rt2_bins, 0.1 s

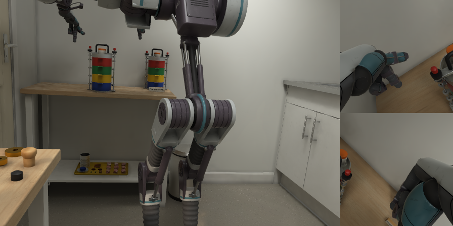R 627 69 1129, 2 -1 -100, 99 12 2, 0, tips 29 53 100, 26 59 153, 8 54 93. L 695 465 1085, 11 -2 -99, -98 19 -12, 0, tips 74 -104 112, 29 -82 159, 9 -55 93. Base. Camera -1094 407 1023, 93 -30 -20, -29 -95 7

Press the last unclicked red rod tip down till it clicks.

0 132 143 129 129 124 127 255 128 128 128 128 128 128 128 128 128 126 145 126 129 133 127 255 128 128 128 128 128 128 128 128 128 128 128 128
